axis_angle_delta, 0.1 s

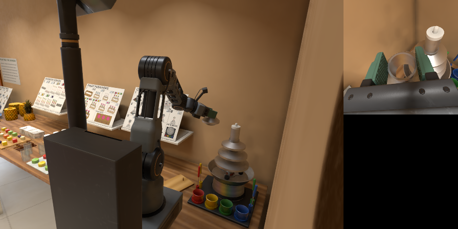R 551 -91 436, 61 -71 -34, -76 -65 -1, 50. Base. Camera -481 -359 727, 86 42 -28, 44 -90 4

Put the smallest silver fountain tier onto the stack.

position: 0.0 -6.0 2.8; rotation: 0.00 0.00 -1.00 5.0; gripper: 4.0
base: 0.0 0.0 0.0
